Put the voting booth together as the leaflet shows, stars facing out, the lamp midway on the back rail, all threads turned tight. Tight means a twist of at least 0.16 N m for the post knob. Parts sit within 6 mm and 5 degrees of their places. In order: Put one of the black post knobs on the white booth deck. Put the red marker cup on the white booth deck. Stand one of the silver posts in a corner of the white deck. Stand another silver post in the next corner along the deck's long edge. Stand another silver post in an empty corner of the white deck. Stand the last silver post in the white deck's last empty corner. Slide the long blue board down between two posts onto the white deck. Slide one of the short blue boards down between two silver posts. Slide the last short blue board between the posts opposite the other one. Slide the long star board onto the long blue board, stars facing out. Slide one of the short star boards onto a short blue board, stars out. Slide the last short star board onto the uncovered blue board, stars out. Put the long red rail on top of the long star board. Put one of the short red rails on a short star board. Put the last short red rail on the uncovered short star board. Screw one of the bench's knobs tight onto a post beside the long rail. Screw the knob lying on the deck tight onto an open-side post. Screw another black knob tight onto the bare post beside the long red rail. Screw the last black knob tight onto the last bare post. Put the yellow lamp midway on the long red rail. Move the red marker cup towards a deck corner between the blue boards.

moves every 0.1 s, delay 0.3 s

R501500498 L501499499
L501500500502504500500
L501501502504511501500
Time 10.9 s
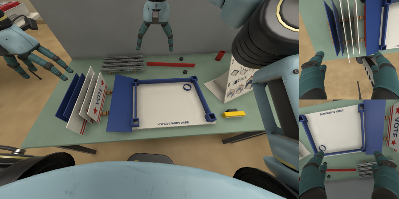C557 R511555353500600500400500506112t519434631i519566631m481566631r481434631e555519293 L419560316500600500600500494112t519566631i519434631m481434631r481566631e386524250

L500504506508519502500
L499507512511526503500
L497511518513531504500
L497513523513533505500
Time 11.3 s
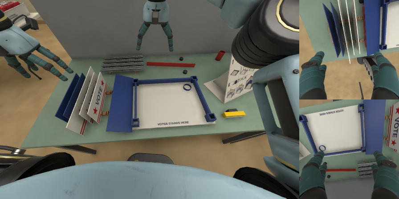C557 R511555353500600500400500506112t519434631i519566631m481566631r481434631e555519293 L419560317500600502599500488112t519566631i519434631m481434631r481566631e385525250

L496515526513534507500
L496516529514534508500
L496518531514533510500
L495519532515533511500
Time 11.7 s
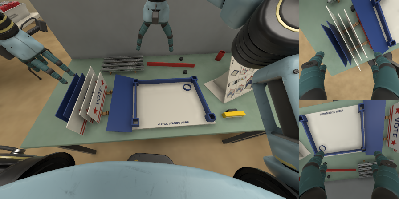C557 R511555353500600500400500506112t519434631i519566631m481566631r481434631e555519293 L418564323499599516589508456112t519566631i519434631m481434631r481566631e384530250

L495519532514532513500
L495518533515532514500
L496517530514530514500
L496515527513527513500
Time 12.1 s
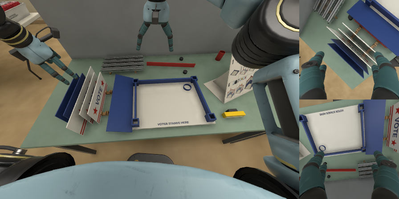C557 R511555353500600500400500506112t519434631i519566631m481566631r481434631e555519293 L416569334497595531566525429112t519566631i519434631m481434631r481566631e382535251

L497511520511523512500
L498507514509518510500
L500504507506512508500
hold
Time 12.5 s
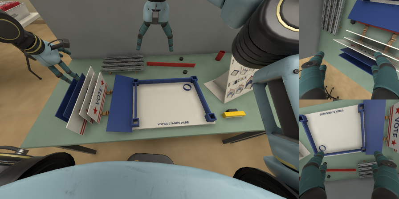C557 R511555353500600500400500506112t519434631i519566631m481566631r481434631e555519293 L414575344496589546535544417112t519566631i519434631m481434631r481566631e382539252

L501500500
hold
hold
hold
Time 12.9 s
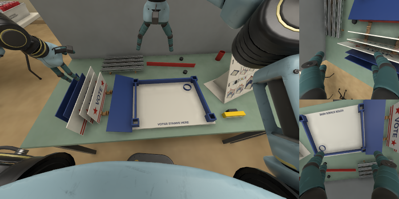C557 R511555353500600500400500506112t519434631i519566631m481566631r481434631e555519293 L414576347495585552520552417112t519566631i519434631m481434631r481566631e381542252

hold
L501499498
L501498497
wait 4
B503498503
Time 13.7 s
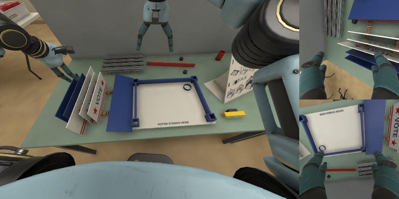C557 R511555353500600500400500506112t519434631i519566631m481566631r481434631e555519293 L414576347495585552520552417112t519566631i519434631m481434631r481566631e381543252

B509492512
B519484525
B529476537
B538469547
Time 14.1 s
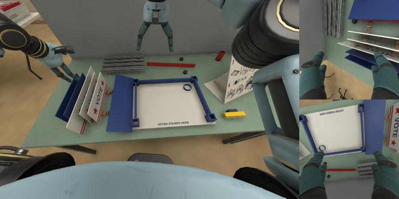C556 R511555353500600500400500506112t519434631i519566631m481566631r481434631e556519293 L414576347495585552520552417112t519566631i519434631m481434631r481566631e381543253

B544464556
B549461562
B552460566
B553459567
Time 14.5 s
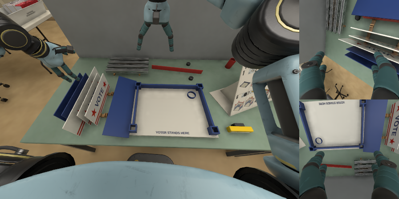C556 R511555353500600500400500506112t519434631i519566631m481566631r481434631e555519291 L414576347495585552520552417112t519566631i519434631m481434631r481566631e380542253

B552460565
R501499499 B548463560
B542467553
B534472544
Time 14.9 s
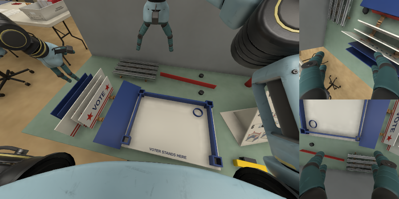C556 R511556353500600500400500506112t519434631i519566631m481566631r481434631e555519293 L414576347495585552520552417112t519566631i519434631m481434631r481566631e381543252

B526479533
B516487520
B507494508
hold
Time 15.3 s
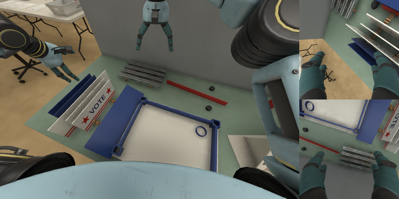C557 R510556353500600500400500506112t519434631i519566631m481566631r481434631e554519292 L414576347495585552520552417112t519566631i519434631m481434631r481566631e380543251

hold
hold
hold
hold
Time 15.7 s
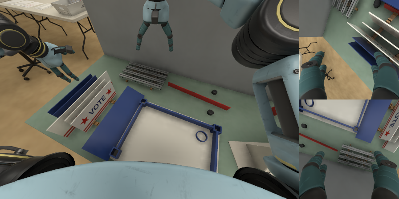C557 R511555353500600500400500506112t519434631i519566631m481566631r481434631e555519293 L414576347495585552520552417112t519566631i519434631m481434631r481566631e381544252

hold
hold
R509504498500492500500t500507500i500493500m500493500r500507500
R520509499499484500500t500512500i500488500m500488500r500512500
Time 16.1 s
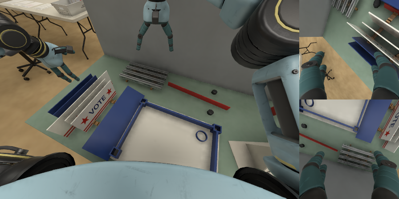C557 R511555353500600500400500506112t519434631i519566631m481566631r481434631e555519293 L414576347495585552520552417112t519566631i519434631m481434631r481566631e381543252

R539520501499475500500t500511500
R556528502498469500500t500511499i500489499m500489499r500511499
R569535502498467500500t500511500i500489500m500489500r500511500
R575537501498467501500t500511500i500489500m500489500r500511500
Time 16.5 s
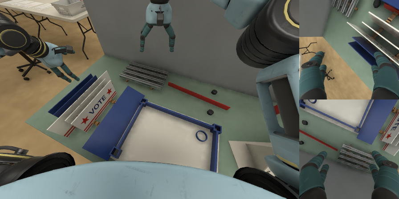C557 R514557353500600499400500496099t519443631i519558632m481558632r481442632e558519293 L414576347495585552520552417112t519566631i519434631m481434631r481566631e381543252

R577538501498468501500t500512500i500488500m500488500r500512500
R577539501499469501500t500512500i500489500m500489500r500511500
R577539501499470500500t500512500i500489500m500489500r500511500
R577539501499471500500t500512500i500488500m500488500r500512500
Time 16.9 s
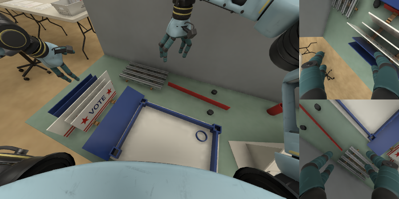C557 R535568354500600498408499461074t519456631i519546631m481546631r481454631e577521294 L414576347495585552520552417112t519566631i519434631m481434631r481566631e381543252

R577539501499472500500t500512500i500488500m500488500r500512500
R576540502500472500500t500505500i500488500m500488500r500512500
R576541502500472500500t500505500i500495500m500495500r500505500e532522485
R576541502501472500500t500501500e528520485
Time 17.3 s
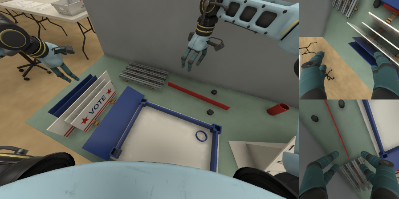C557 R559581355500600497426498433047t519470631i519533631m481533631r481467631e595528291 L414576347495585552520552417112t519566631i519434631m481434631r481566631e381543252

R575542502501472500500t500507499i500493498m500493498r500507498
R574544502502472501500t500501500i500498500m500498500r500502500
R572547502502471500500t500505499i500492498m500492498r500508498
R569549502502471500500t500498500i500501500m500501500r500499500
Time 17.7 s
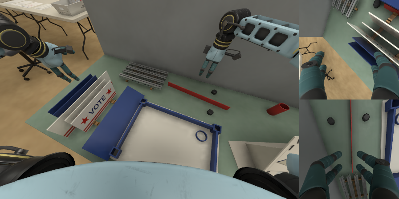C557 R580592357500600497447497415034t519476631i519526631m481526631r481474631e607535286 L414576347495585552520552417112t519566631i519434631m481434631r481566631e380543252

R560550501502473500500
R549549501502476500500
R534545501502480500500
R520537501502485499500
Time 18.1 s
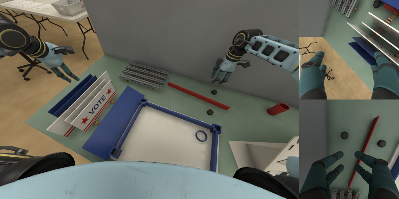C557 R606609358500600498480498402026t519479631i519521630m481521630r481479630e612543283 L414576347495585552520552417112t519566631i519434631m481434631r481566631e380543252

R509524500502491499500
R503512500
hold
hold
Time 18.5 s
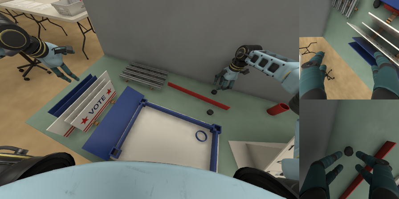C557 R617624358499600499502499400030t519477631i519523631m481523631r481477631e612551284 L414576347495585552520552417112t519566631i519434631m481434631r481566631e380543252

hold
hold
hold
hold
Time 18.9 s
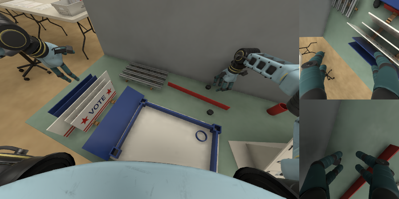C557 R618625359500600500504500400030t519477631i519523631m481523631r481477631e612552284 L414576347495585552520552417112t519566631i519434631m481434631r481566631e380543252

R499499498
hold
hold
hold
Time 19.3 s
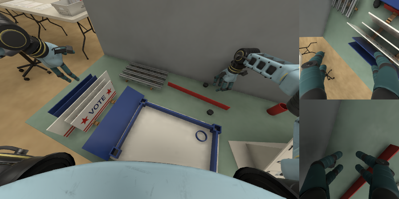C557 R618626359500600500504500400030t519477631i519523631m481523631r481477631e612552284 L414576347495585552520552417112t519566631i519434631m481434631r481566631e380543252

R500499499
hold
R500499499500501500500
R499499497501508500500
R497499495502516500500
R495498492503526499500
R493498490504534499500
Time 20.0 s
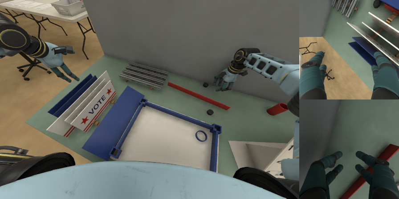C557 R618625358500600500504500400030t519477631i519523631m481523631r481477631e613552284 L414576347495585552520552417112t519566631i519434631m481434631r481566631e380543252

R491497490504538499500e510490488
R489496491505540500500
R489494493505541501500
R488493495506541501500
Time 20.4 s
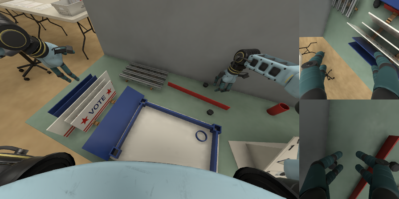C557 R616625357501600503480503402030t519477631i519523631m481523631r481477631e616551281 L414576347495585552520552417112t519566631i519434631m481434631r481566631e380543252

R489493498506541502500
R489492502507540502500
R489492505507540503500
R489492509508540503500
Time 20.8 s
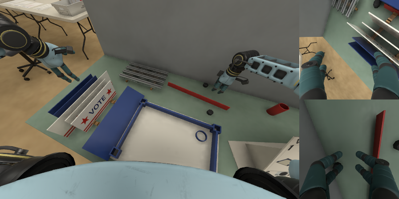C557 R613624355504600508439508421030t519477631i519523631m481523631r481477631e619548277 L414577347495585552520552417112t519566631i519434631m481434631r481566631e380543252

R490492512508540504500
R491493516509540505500
R492495519510540505500e490495512
R493498522510539505500e488497513
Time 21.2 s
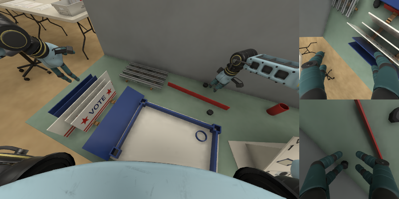C556 R609622356506599513411511456030t519477631i519523631m481523631r481477631e619547276 L414577347495585552520552417112t519566631i519434631m481434631r481566631e380543252

R494502523510537505500
R496507523510534506500
R499513519509528505500
R500516515507521504500
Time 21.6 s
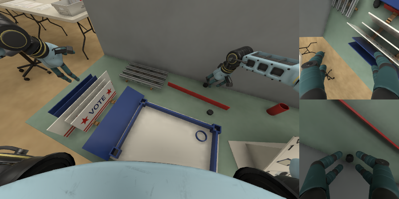C556 R607620362509598520400509500030t519477631i519523631m481523631r481477631e617546279 L414576347495585552520552417112t519566631i519434631m481434631r481566631e380543252

R501513509505513502500
hold
hold
hold
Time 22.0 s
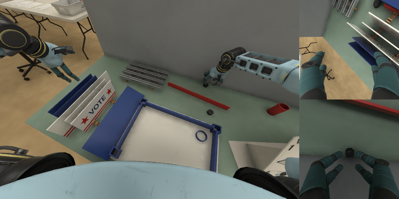C557 R606623369511596526406502533030t519477631i519523631m481523631r481477631e613547283 L414576347495585552520552417112t519566631i519434631m481434631r481566631e380543252

hold
hold
hold
R501509502
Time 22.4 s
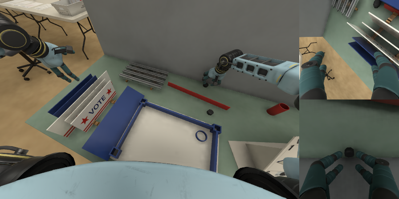C557 R606625371512595527408500539030t519477631i519523631m481523631r481477631e612548284 L414576347495585552520552417112t519566631i519434631m481434631r481566631e380543252

R502519504
R503525506
R503525507
R502521506500500500500
R502516504
